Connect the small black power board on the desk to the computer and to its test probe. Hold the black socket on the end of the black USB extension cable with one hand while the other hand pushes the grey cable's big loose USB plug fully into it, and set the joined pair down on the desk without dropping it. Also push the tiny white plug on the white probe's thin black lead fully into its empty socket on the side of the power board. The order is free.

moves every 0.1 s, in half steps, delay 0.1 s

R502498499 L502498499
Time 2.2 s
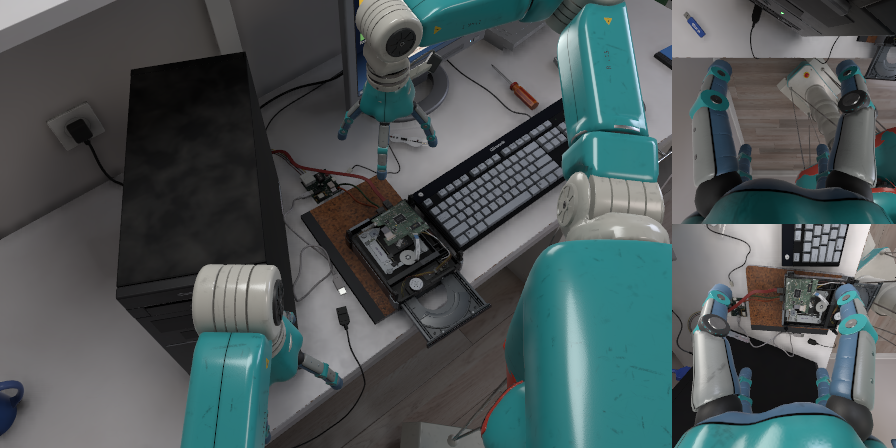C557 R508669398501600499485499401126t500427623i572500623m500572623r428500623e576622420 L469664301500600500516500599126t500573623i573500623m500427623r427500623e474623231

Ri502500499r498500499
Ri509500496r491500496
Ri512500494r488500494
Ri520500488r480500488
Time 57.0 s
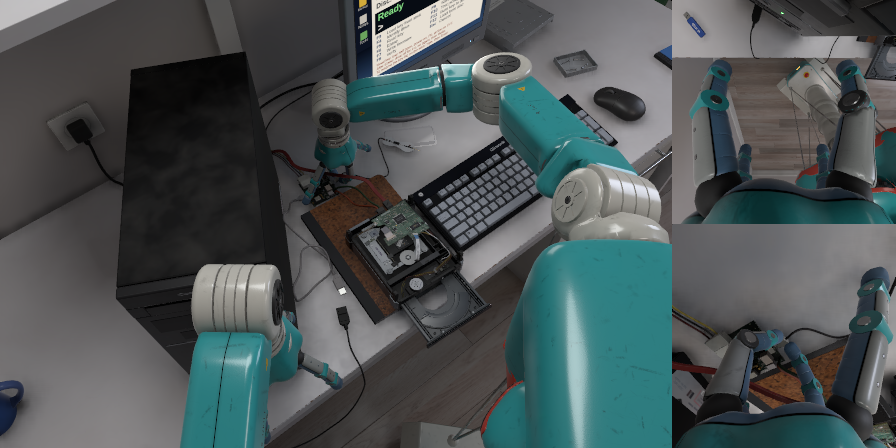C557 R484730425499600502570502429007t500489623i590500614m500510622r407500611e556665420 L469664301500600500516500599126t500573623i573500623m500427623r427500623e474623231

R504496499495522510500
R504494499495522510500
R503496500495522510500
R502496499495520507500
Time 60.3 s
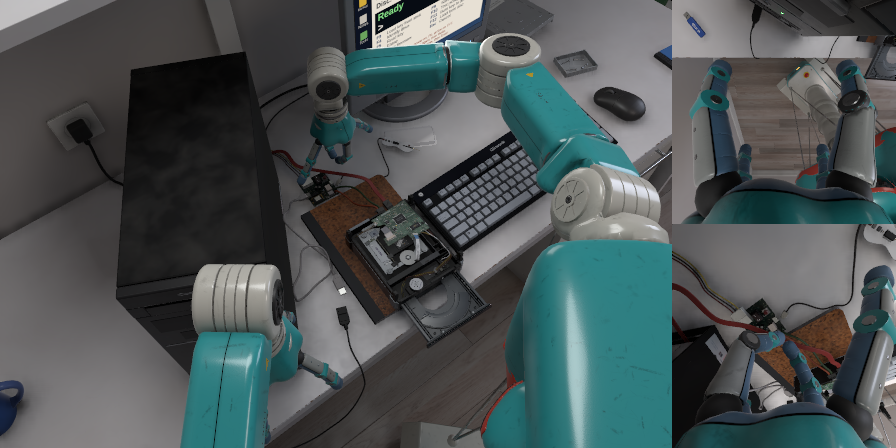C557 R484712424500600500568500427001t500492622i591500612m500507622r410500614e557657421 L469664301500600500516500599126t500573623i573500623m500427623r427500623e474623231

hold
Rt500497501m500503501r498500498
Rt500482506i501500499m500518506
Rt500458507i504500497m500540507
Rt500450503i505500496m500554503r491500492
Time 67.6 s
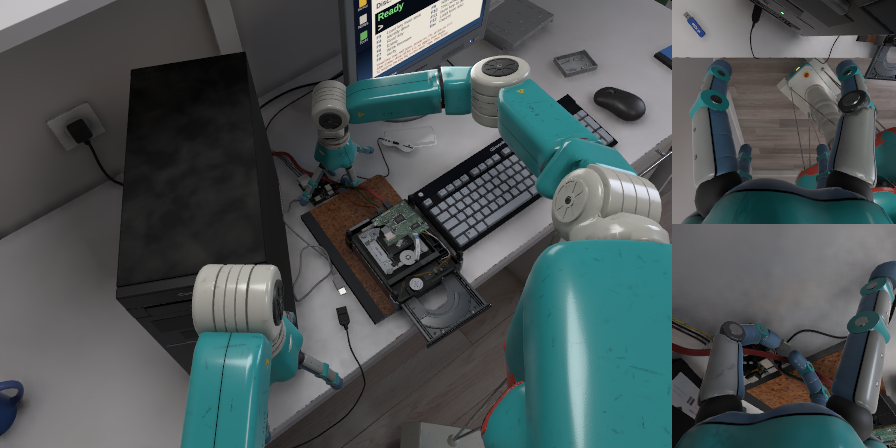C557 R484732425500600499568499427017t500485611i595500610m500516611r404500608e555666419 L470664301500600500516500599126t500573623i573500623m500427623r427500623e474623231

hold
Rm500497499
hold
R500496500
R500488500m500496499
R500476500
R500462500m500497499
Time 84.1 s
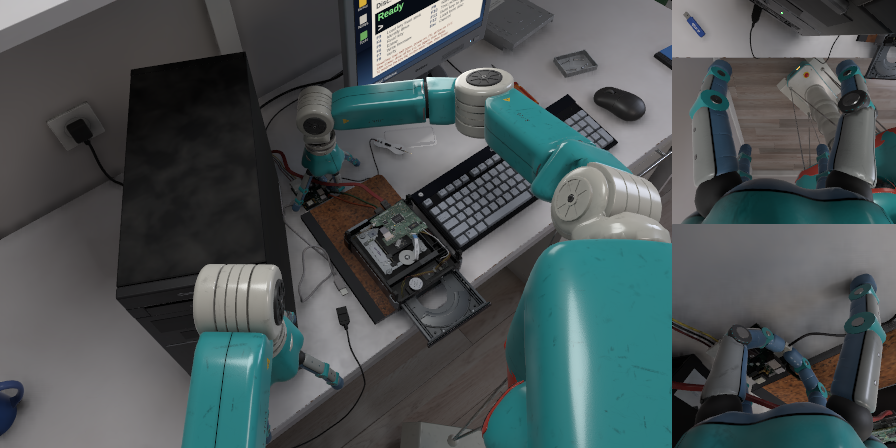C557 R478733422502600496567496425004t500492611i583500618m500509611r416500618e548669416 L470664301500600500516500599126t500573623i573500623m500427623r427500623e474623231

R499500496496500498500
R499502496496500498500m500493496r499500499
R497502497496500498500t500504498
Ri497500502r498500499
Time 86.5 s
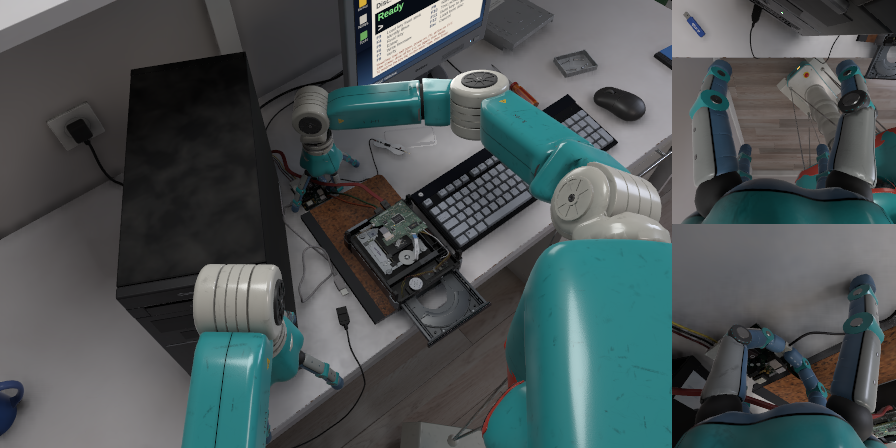C557 R477733421504600494566493425004t500492611i583500618m500509611r416500618e546670415 L470664301500600500516500599126t500573623i573500623m500427623r427500623e474623231

R498506491
R498506491499504498500
R498506491
hold
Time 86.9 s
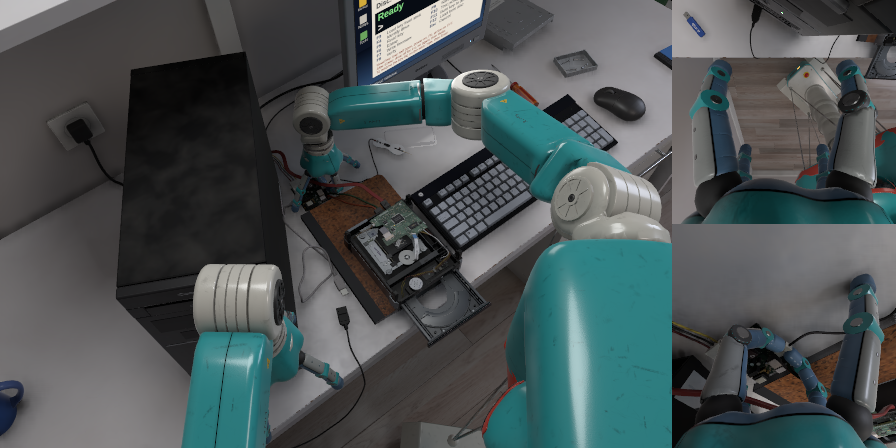C557 R477733421504600494564493424004t500492611i583500618m500509611r417500618e547670415 L470664301500600500516500599126t500573623i573500623m500427623r427500623e474623231

R496506493498502501500
hold
hold
Ri497500502m500488492r503500502
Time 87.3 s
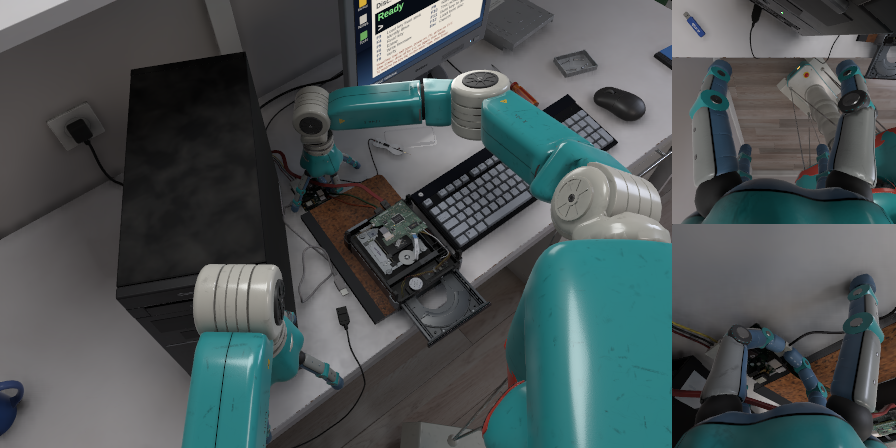C557 R477733420504600494564493423004t500492611i583500618m500509611r417500619e547670415 L470664301500600500516500599126t500573623i573500623m500427623r427500623e474623231

R498504494t500506496i498500501m500490493r502500501
R499502496t500501498i503500498m500496496r497500498
R499500496t500496500i510500493m500502499r490500493
R497498497t500495500m500504500r491500494
Rt500495501i509500493m500505501r492500494
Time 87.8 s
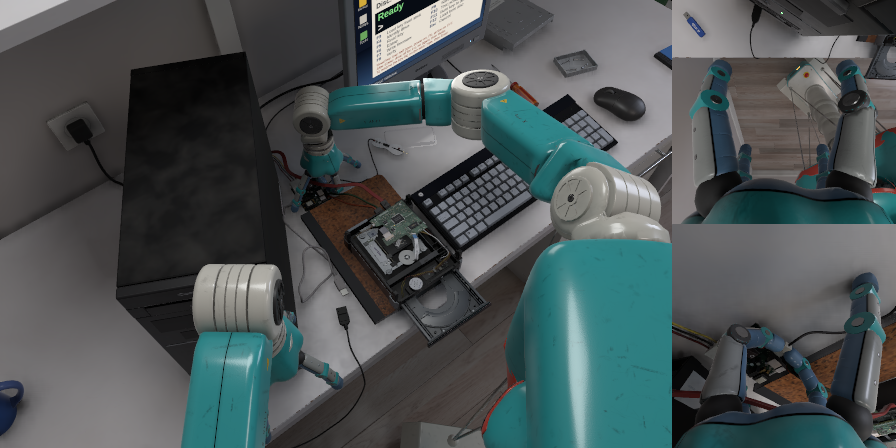C557 R478733420504600494564493423006t500490611i587500616m500510611r414500617e547670416 L470664301500600500516500599126t500573623i573500623m500427623r427500623e474623231

Rt500495501i506500495m500505501r494500495
hold
Ri502500498m500504501
Rt500497502r498500498
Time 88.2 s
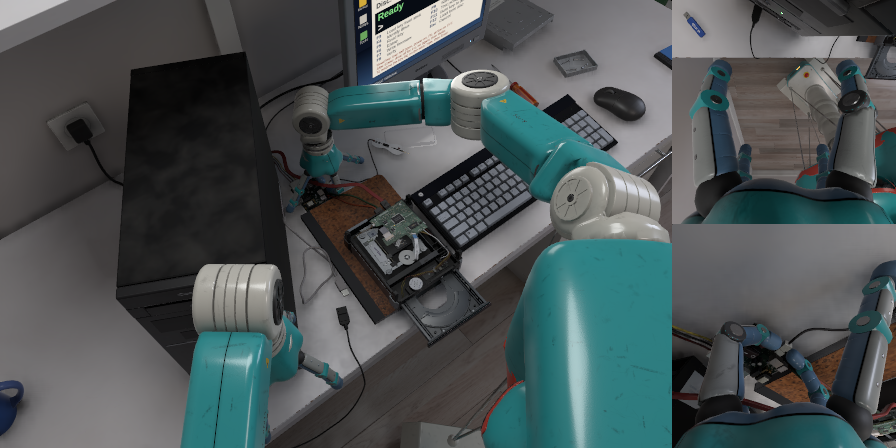C557 R477733420504600493563493423013t500487610i596500609m500513611r406500610e547670415 L470664302500600500516500599126t500573623i573500623m500427623r427500623e474623231

hold
R502498499500498500500
R501498502504490502500r498500498
R502498506505482503500t500498502m500501500
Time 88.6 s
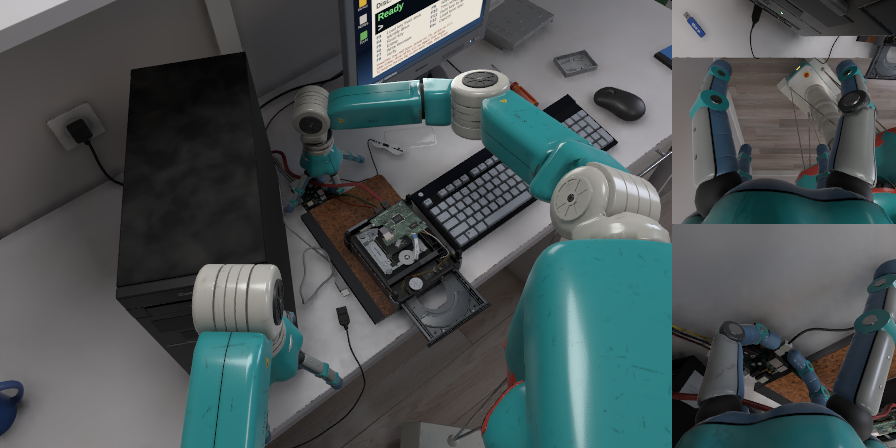C557 R477733421504600494564493424016t500486611i596500608m500515611r406500610e547670416 L470664302500600500516500599126t500573623i573500623m500427623r427500623e474623231

R508498509503486503500
R512498511t500499502
R512498511t500501500
R512498508t500502499m500500501
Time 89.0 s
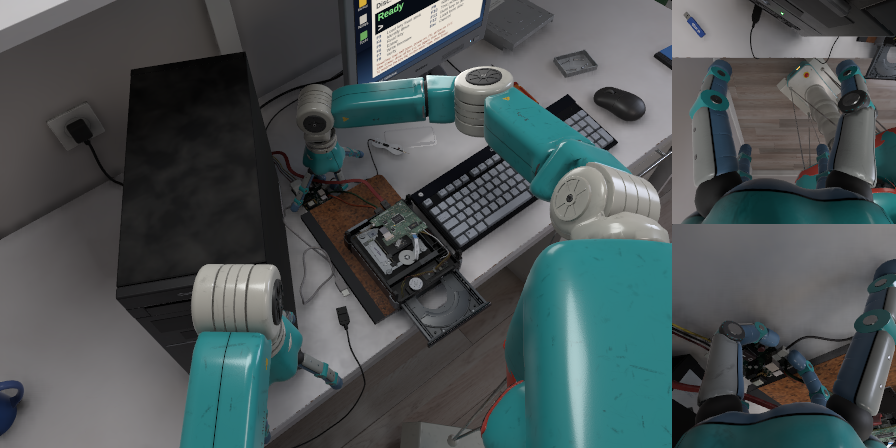C557 R479733423502600496570495429018t500484613i596500608m500515611r406500610e548669416 L469664302500600500516500599126t500573623i573500623m500427623r427500623e474623231

R510498505m500499500
hold
hold
Rt500504500m500496500r499500499
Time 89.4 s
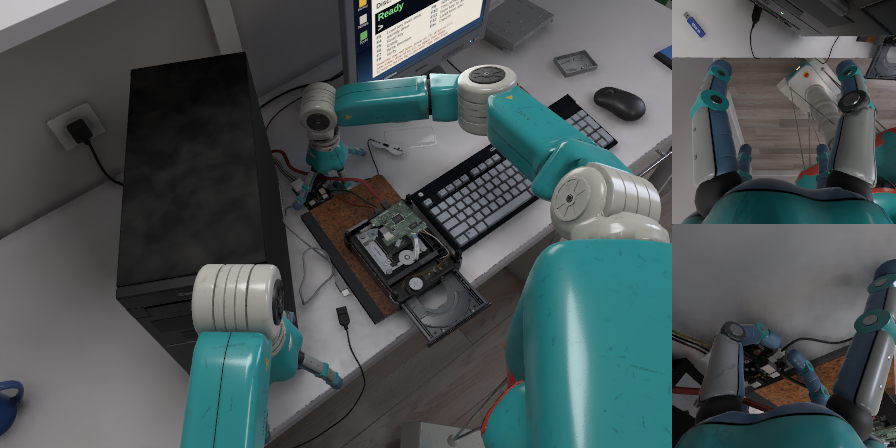C557 R480733424502600496570495429015t500486611i596500608m500514611r405500610e550668417 L469664301500600500516500599126t500573623i573500623m500427623r427500623e474623231

Rt500505500m500495500
Rt500505500m500495500
Rt500505500m500494500r498500498
Rt500505500m500494500
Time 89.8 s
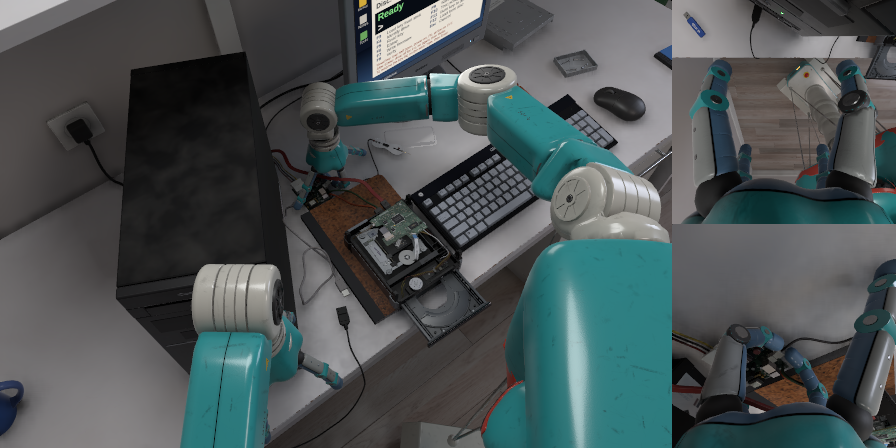C557 R480733424502600496570495429005t500491612i596500608m500509612r406500610e550668417 L469664301500600500516500599126t500573623i573500623m500427623r427500623e474623231

Rt500501499m500499499
Rt500504497i498500501m500494496r499500499
Rt500506496i495500504m500492494r502500502
Rt500505498i495500504m500494497r503500503
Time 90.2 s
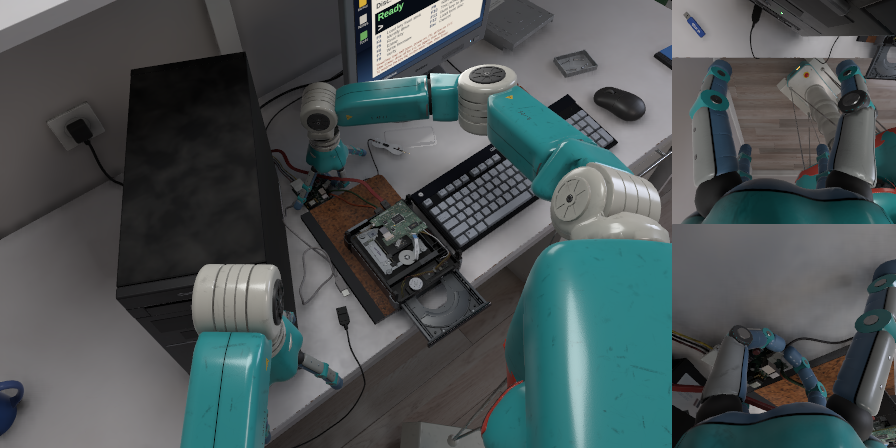C557 R480733424502600496570495429001t500493611i595500609m500507611r406500611e550668417 L469664301500600500516500599126t500573623i573500623m500427623r427500623e474623231

Rt500503499m500496498
Ri496500503
Ri496500503
Ri496500503r501500501
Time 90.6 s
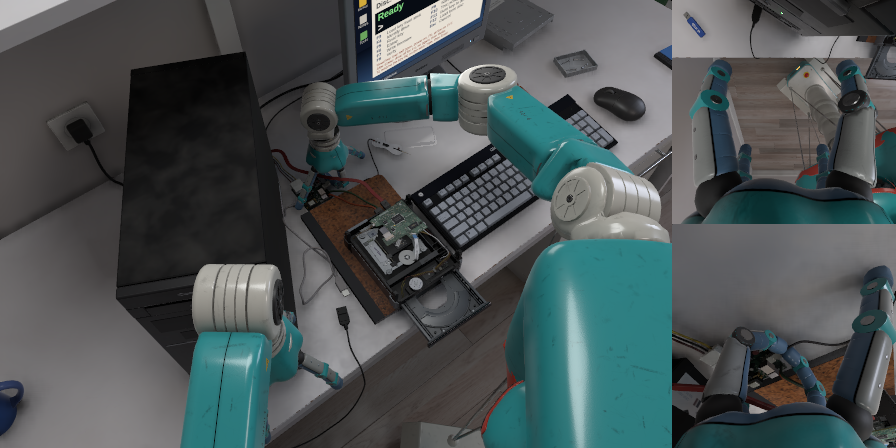C557 R480733424502600496570495429000t500495611i590500613m500506611r409500613e550668417 L470664301500600500516500599126t500573623i573500623m500427623r427500623e474623231

Rt500503498i496500503m500495497r502500501
Ri496500502r502500502
Rt500501499i501500500m500497498r499500500
Rt500497500i504500497m500501500r497500498
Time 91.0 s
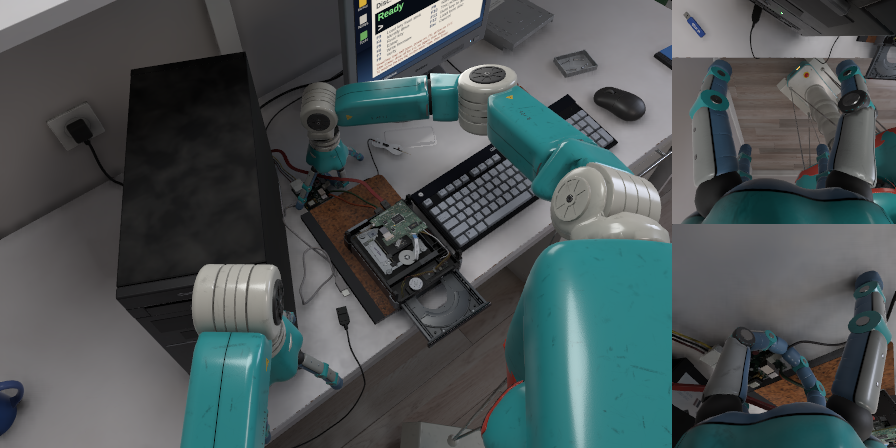C557 R480733424502600496570495429000t500495611i586500616m500506611r410500614e550668417 L469664301500600500516500599126t500573623i573500623m500427623r427500623e474623231

Rt500495500i509500493m500504500r495500495
Rt500495500i505500495m500505500r497500497
Rt500496500i508500493r497500497
Rt500498500m500503500r497500497
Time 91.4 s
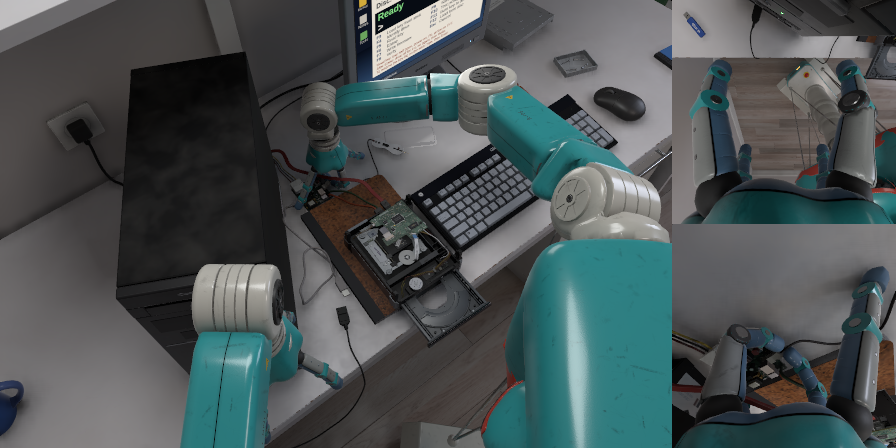C557 R480733424502600496570495429005t500490611i591500613m500509611r408500612e550668417 L469664301500600500516500599126t500573623i573500623m500427623r427500623e474623231

R504496502498502504500m500502500
R507496505495506507500t500501500i503500497
R505496503494516505500
R503498500497528503500m500501501
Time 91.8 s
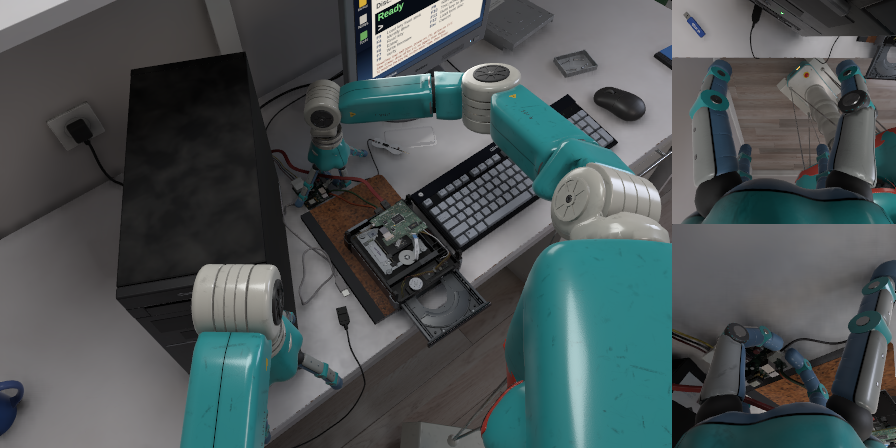C557 R480733424499600493568496427008t500489611i595500609m500511611r408500612e552668417 L469664301500600500516500599126t500573623i573500623m500427623r427500623e474623231

R500496500501536502500m500500501
R500496500502534499500i503500497r495500496
R501498502503522495500r495500495
R502498499505510493500m500499500r495500495
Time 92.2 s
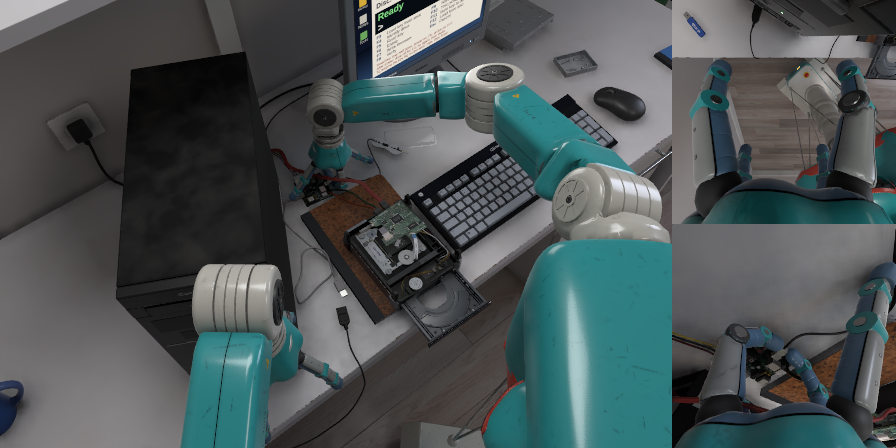C557 R480733424498600494549496413008t500490611i594500611m500512612r407500611e553668418 L470664301500600500516500599126t500573623i573500623m500427623r427500623e474623231

R502498499503502495500r496500496
R500498500m500498499r496500496
R500498500r496500495
Rt500504500i502500498m500495499r498500497
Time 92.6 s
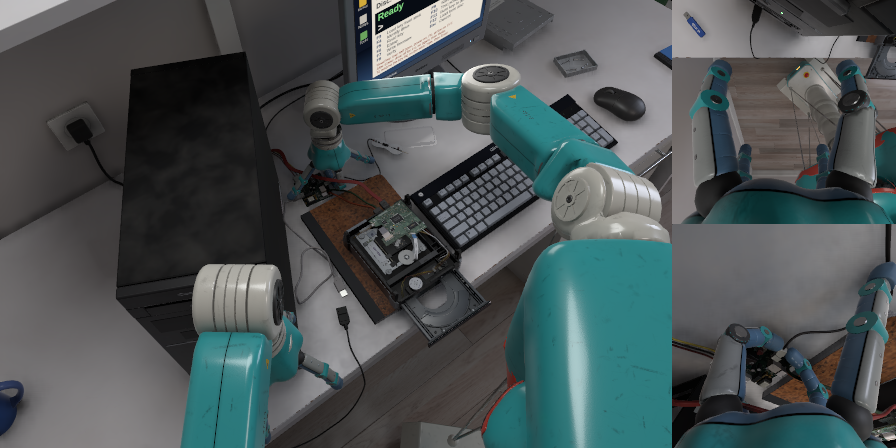C557 R480733424501600495547496412008t500490611i594500610m500511612r404500609e551668417 L470664301500600500516500599126t500573623i573500623m500427623r427500623e474623231

Rt500505500m500499499r499500499
Rt500501500m500499499
Rt500503498i502500498m500494497r501500500
Rt500504496i499500501m500490494r503500503
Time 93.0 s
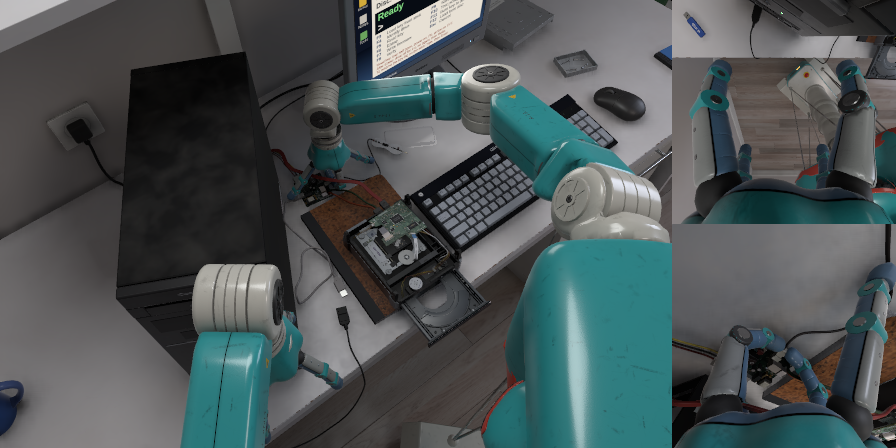C557 R480733424501600496547496412006t500492612i593500611m500511612r405500609e551668417 L469664301500600500516500599126t500573623i573500623m500427623r427500623e474623231

Ri496500503m500491495r506500505
Ri494500504r507500506
Ri494500504
Ri494500504
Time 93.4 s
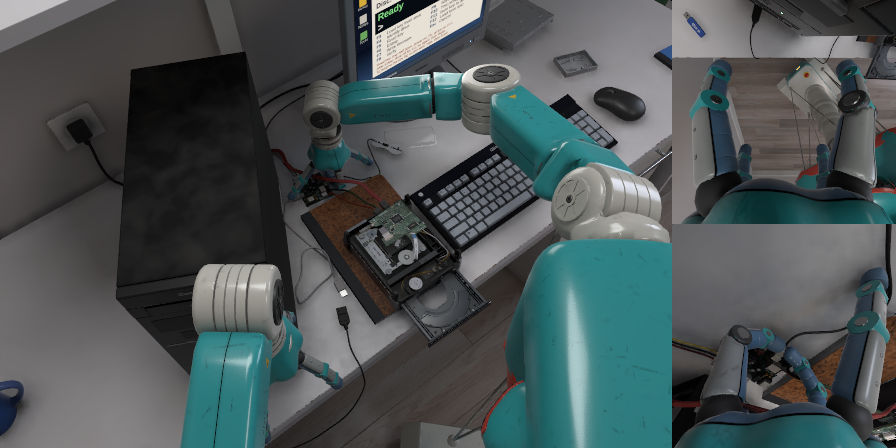C557 R480733424501600495547496412003t500492611i588500615m500509611r406500610e551668417 L470664301500600500516500599126t500573623i573500623m500427623r427500623e474623231

Ri494500504r507500506
hold
Ri495500503
R502500499500506500500
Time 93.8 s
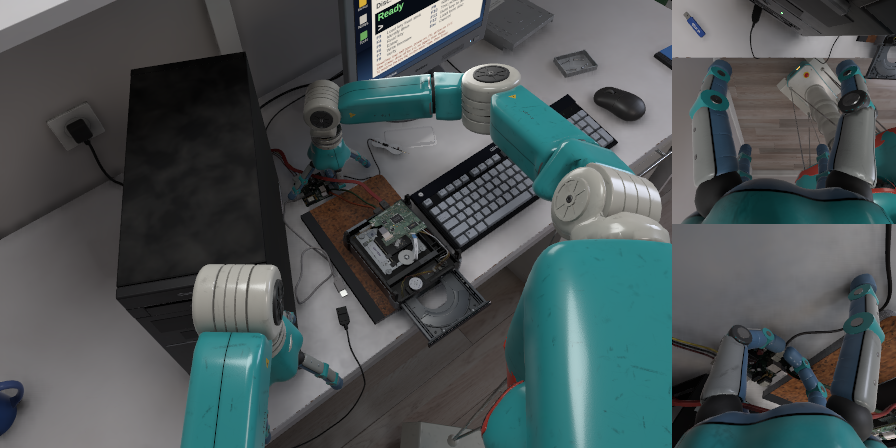C557 R480732424500600495547496412003t500492611i583500618m500509611r406500611e551668417 L470664301500600500516500599126t500573623i573500623m500427623r427500623e474623231

R502500499500512500500
R502500499500516500500
R502500499502516499500
R502500496502516499500
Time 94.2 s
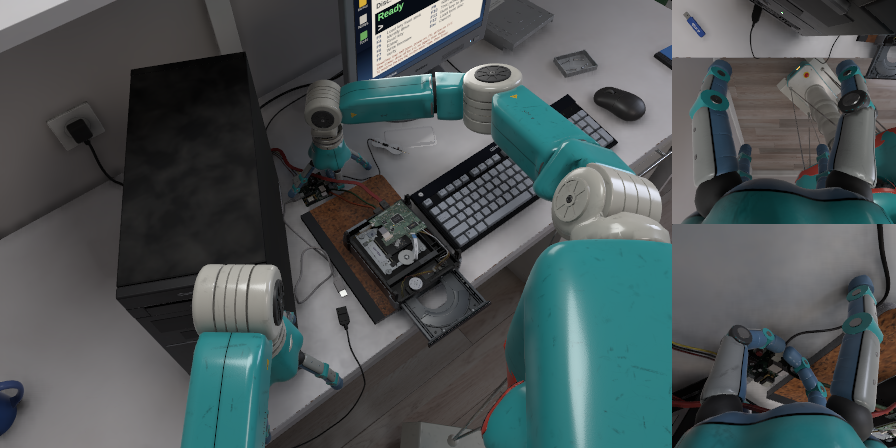C557 R481732424500600495540496408002t500493611i582500619m500508611r409500613e552668417 L470664301500600500516500599126t500573623i573500623m500427623r427500623e474623231

R502500496500514500500i497500502r505500504
R500500497498514501500r504500503
R500500497498516501500
R500500497500516500500i498500501
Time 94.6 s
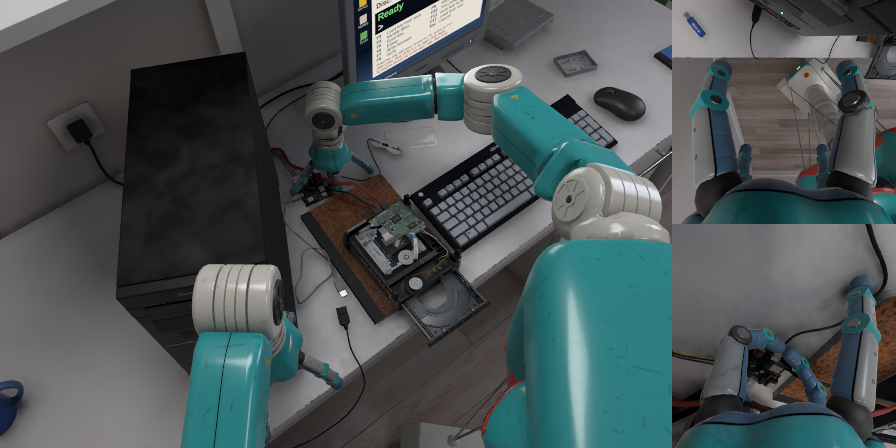C557 R481733424500600496530496405001t500493610i583500619m500507611r414500617e552669417 L470664301500600500516500599126t500573623i573500623m500427623r427500623e474623231

R500500497500514500500i498500501e503510497
R502500499500510500500
hold
Ri497500502
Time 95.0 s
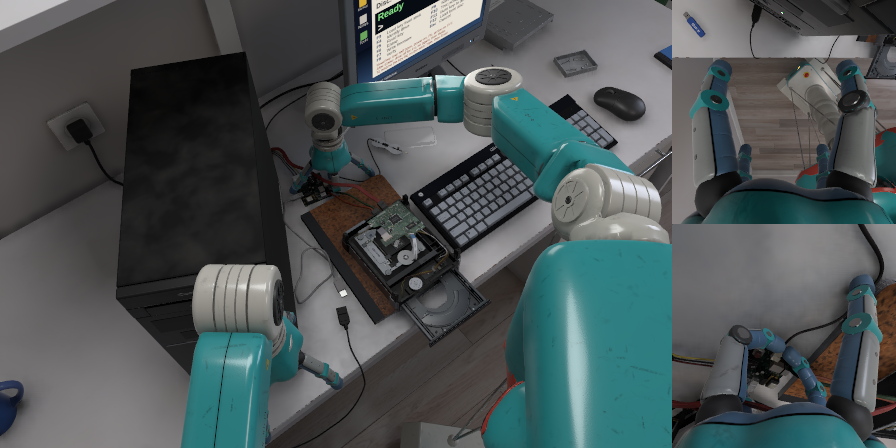C557 R481733423500600496523496403001t500493610i583500619m500507610r414500617e552670417 L470664301500600500516500599126t500573623i573500623m500427623r427500623e474623231

hold
Ri498500501r499500499
Rt500502498i501500499m500497497
Rt500499500i505500497m500501499r495500496
Rt500496501i510500492m500504501r490500492
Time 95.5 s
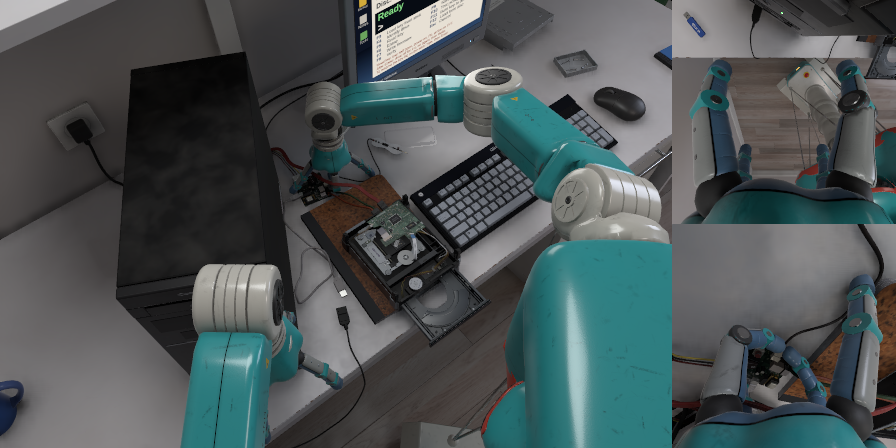C557 R481733423500600496523496403001t500493610i583500618m500507610r414500617e552670417 L470664301500600500516500599126t500573623i573500623m500427623r427500623e474623231

Ri510500493m500504501
Rt500497501i508500493m500504501r491500492
Rt500498500i507500494r492500493
R505498503500498500500m500503501r494500494
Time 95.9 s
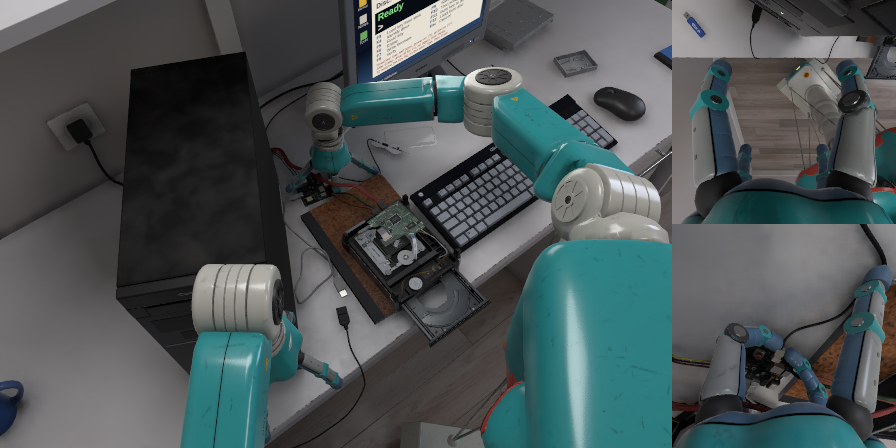C557 R481733424500600496522496403008t500489611i592500612m500510611r406500611e552670417 L469664301500600500516500599126t500573623i573500623m500427623r427500623e474623231

R510498505500494500500t500504500i503500497m500497501r496500496
R507496505t500505500m500496500r499500499
R504496502t500505500i501500499m500495500r501500500
Rt500505500m500500499
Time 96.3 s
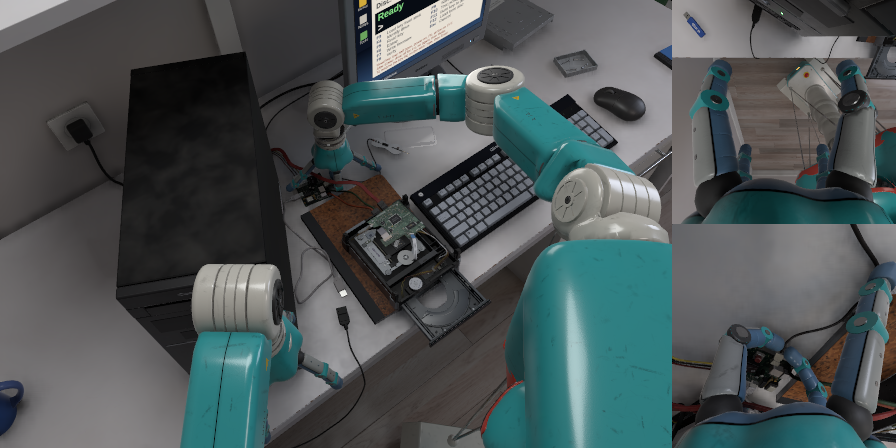C557 R482733424500600495525496403003t500492612i594500611m500508612r404500609e553670417 L469664301500600500516500599126t500573623i573500623m500427623r427500623e474623231

Rt500506499
Rt500506499r498500498
Rt500506499
Rt500501499m500499499
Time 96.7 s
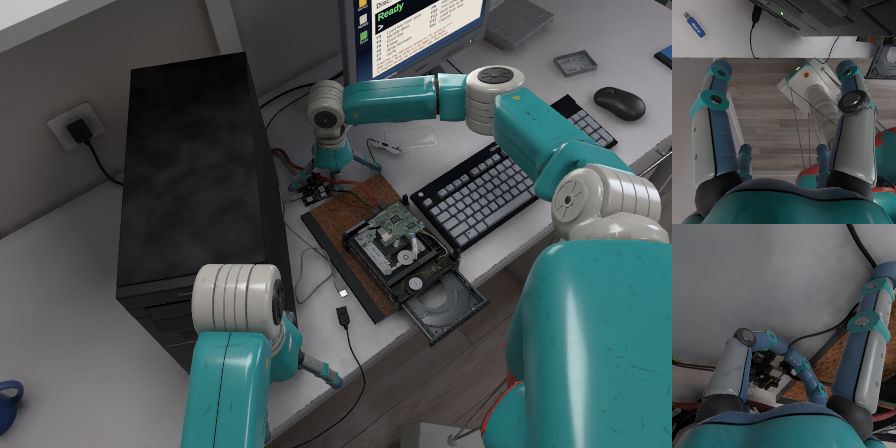C557 R482733425500600495525496403000t500497612i595500610m500509611r407500611e553670418 L469664302500600500516500599126t500573623i573500623m500427623r427500623e474623231

Rt500502498i499500500m500495498r499500499
Ri498500501r501500500
Ri498500502r501500501
Ri499500501r501500501
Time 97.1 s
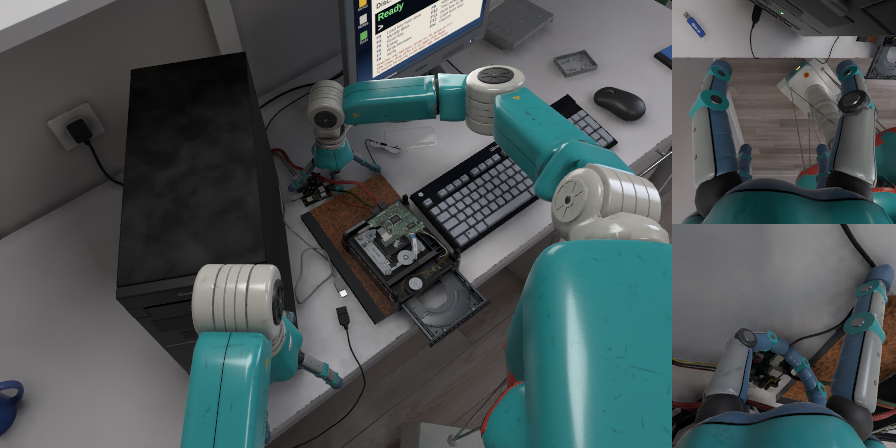C557 R482733425500600495525496403000t500497611i591500613m500508611r407500612e553670418 L469664301500600500516500599126t500573623i573500623m500427623r427500623e474623231

Rr501500501
hold
hold
Rr502500501
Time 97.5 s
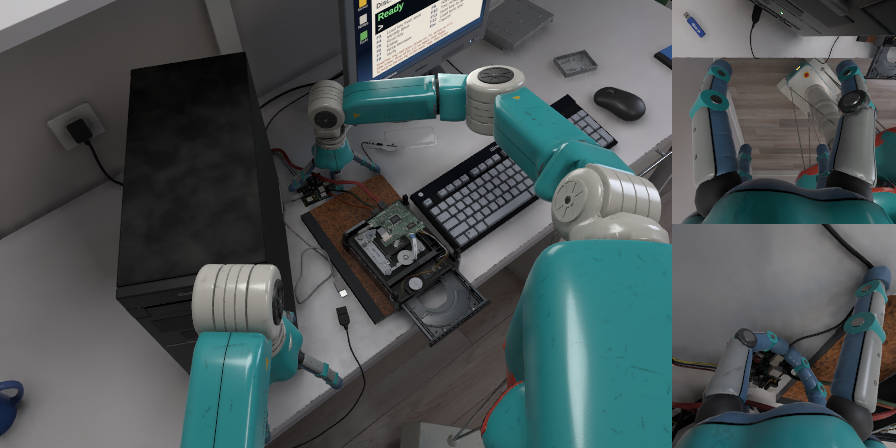C557 R482733425500600495525496403000t500497611i591500613m500508611r408500612e553670418 L469664301500600500516500599126t500573623i573500623m500427623r427500623e474623231

hold
hold
Rr504500503
Rt500503498r505500503
Ri499500500m500496498
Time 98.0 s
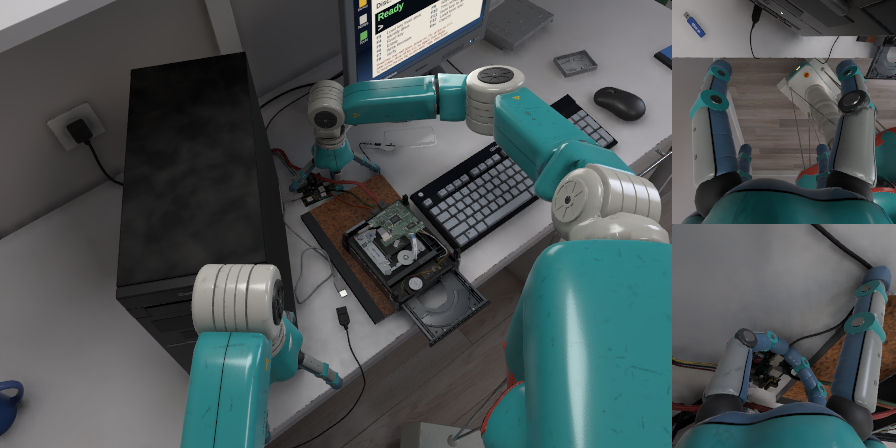C557 R482733425500600495525496403000t500497611i591500613m500508611r410500613e553670418 L469664301500600500516500599126t500573623i573500623m500427623r427500623e474623231

R500498497i499500501m500496497r505500504
R499498498i499500501r504500503
R497498497i496500503m500496497
R497500497i498500501r505500504
R495500497r506500504
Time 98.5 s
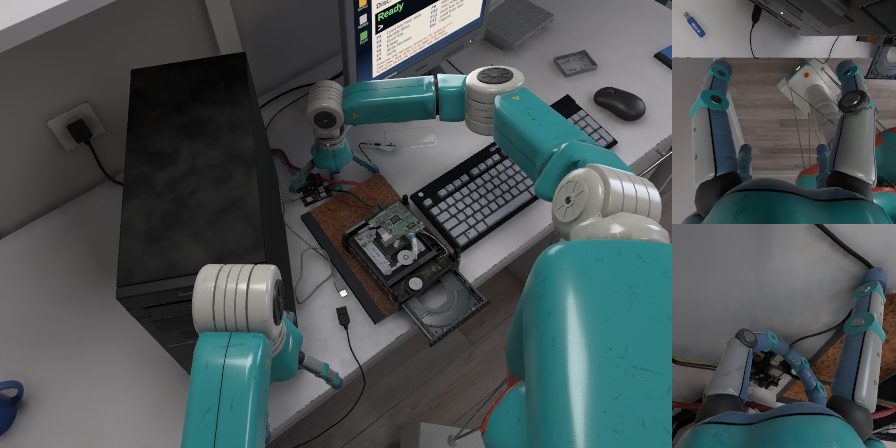C557 R482733424500600495525496403000t500497611i588500616m500507611r410500614e553670417 L470664301500600500516500599126t500573623i573500623m500427623r427500623e474623231

R495498497t500503498i499500500r505500503
R495498497i497500502r502500502
R495500497i495500503r504500503
R493500495r505500503
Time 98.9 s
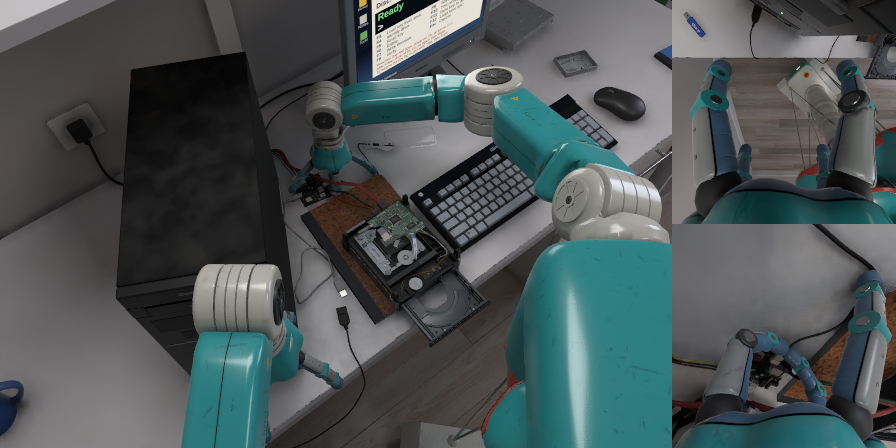C557 R481733424500600496525496403000t500498611i586500616m500507611r411500614e552670417 L470664301500600500516500599126t500573623i573500623m500427623r427500623e474623231

R493498495r503500502
R492498496
R490500495r504500502
hold
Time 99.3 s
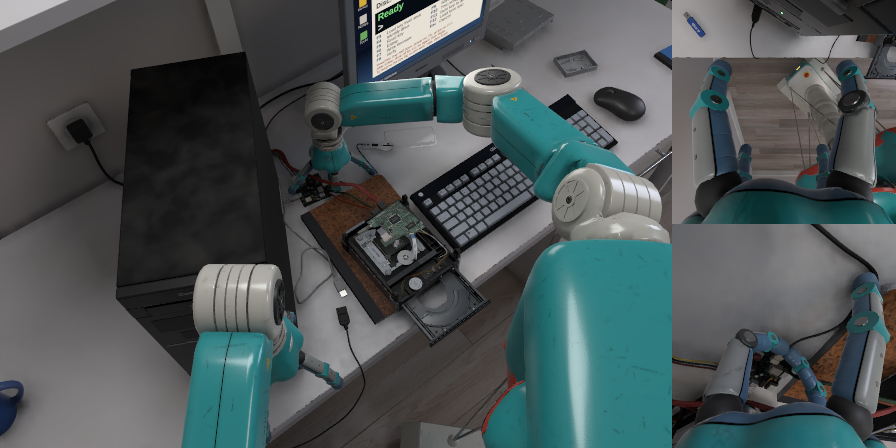C557 R481733424500600496525496403000t500498611i585500617m500507611r412500615e552670417 L470664301500600500516500599126t500573623i573500623m500427623r427500623e474623231

hold
Rr503500502
Rr503500502
hold
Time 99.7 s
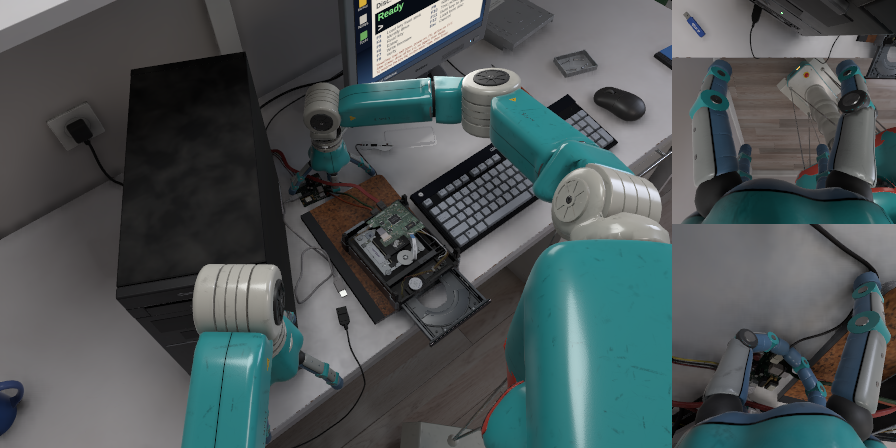C557 R480733423500600496525496403000t500498611i585500617m500507611r414500616e551670417 L470664301500600500516500599126t500573623i573500623m500427623r427500623e474623231

hold
R493498498498498501500
R492498499498496501500
R492498499500494503500
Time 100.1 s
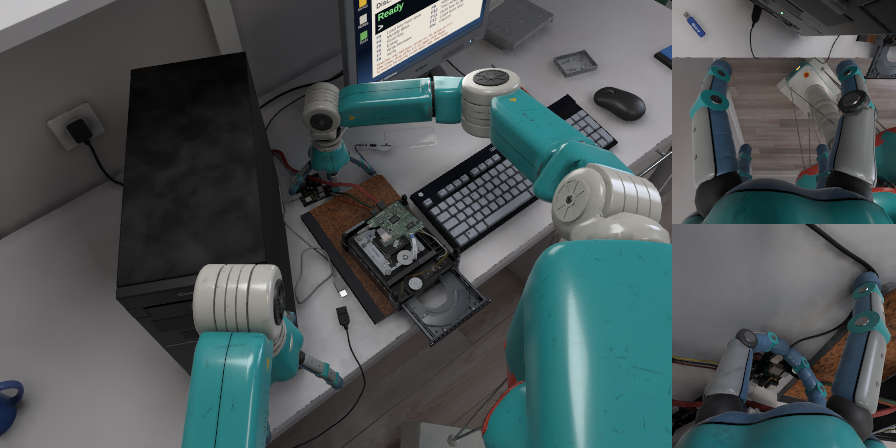C557 R480733424500600495527495404000t500498611i585500617m500507611r415500616e551670417 L470664301500600500516500599126t500573623i573500623m500427623r427500623e474623231

R492498499501494502500
R492498499500494500500
R492500499498494501500
R492500496498496501500
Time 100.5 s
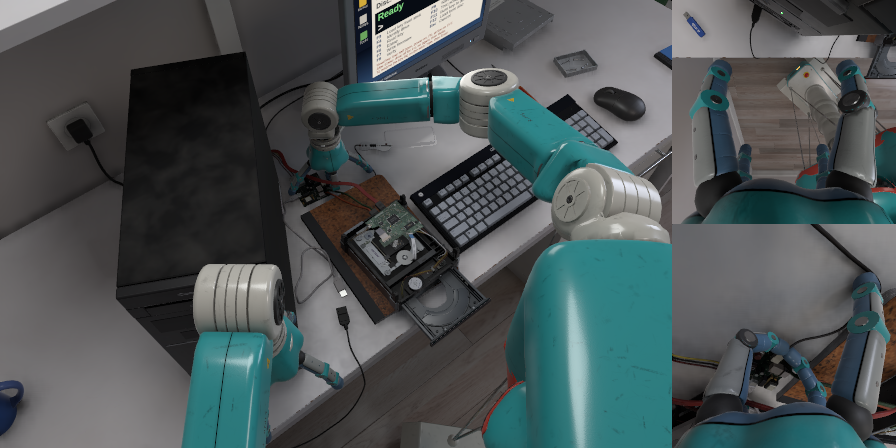C557 R480733424501600496531496405000t500498611i585500617m500507611r415500617e550670417 L470664301500600500516500599126t500573623i573500623m500427623r427500623e474623231

R492500496500496503500
hold
hold
R493500498500498500500
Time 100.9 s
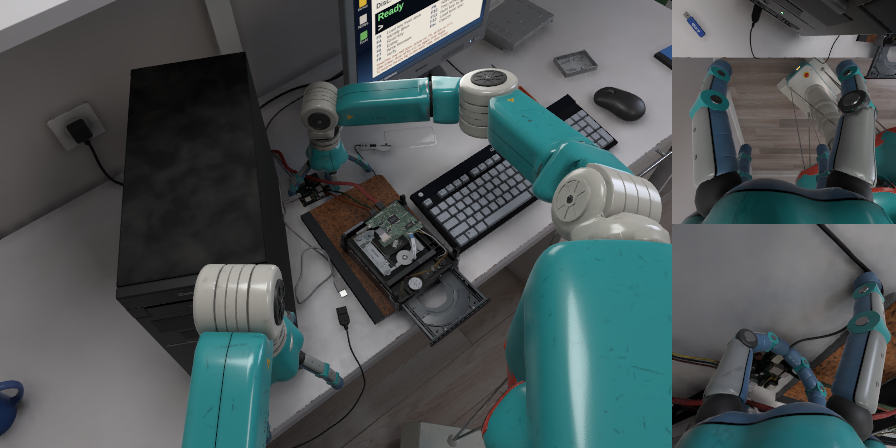C557 R479733424500600496533496406000t500498611i585500616m500507611r415500617e550670417 L470664301500600500516500599126t500573623i573500623m500427623r427500623e474623231

hold
R493502495
R493502495498498501500
R493504495
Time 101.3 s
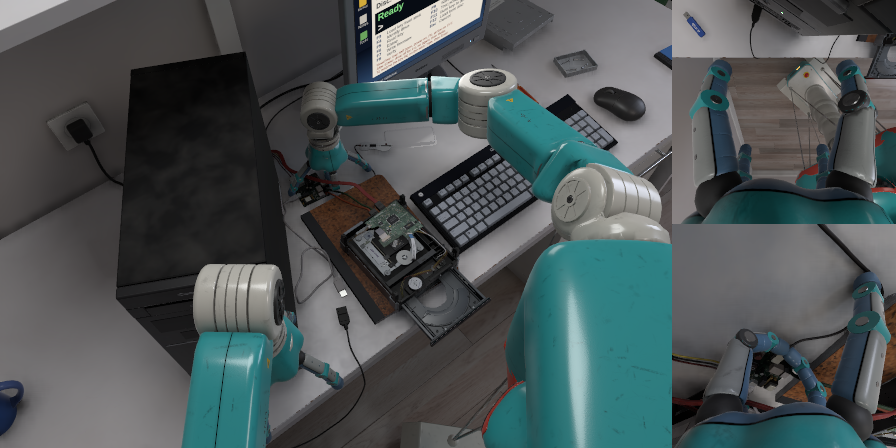C557 R479733424501600496534496406000t500498611i585500616m500507611r415500617e550670416 L470664301500600500516500599126t500573623i573500623m500427623r427500623e474623231

R490504495
hold
hold
R495502494i497500502
R496500495t500499499i501500500m500499499r499500499
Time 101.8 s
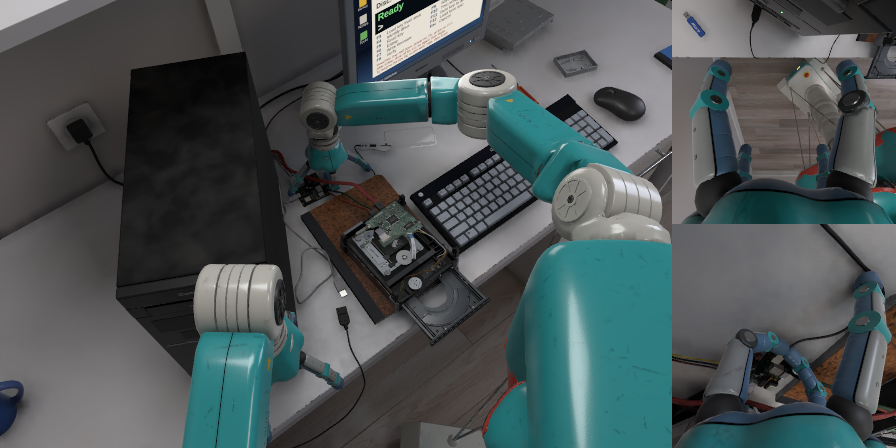C557 R479733424501600495534496406000t500498611i586500616m500507611r415500617e550670416 L470664301500600500516500599126t500573623i573500623m500427623r427500623e474623231

R497498497t500493500i506500496m500503500r494500496
R499498496t500489500i506500495m500506500r493500495
R499496496t500490500i506500496m500507501
Rt500494500i507500494m500507501r493500495
